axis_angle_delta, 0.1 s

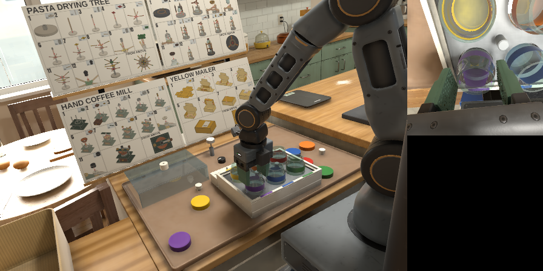R 364 130 102, 8 1 -100, 9 -100 -1, 57. Base. Camera -220 528 552, 83 -38 -41, -46 -88 -13

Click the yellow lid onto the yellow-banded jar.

position: 0.2 0.2 1.3
base: 0.0 0.0 0.0
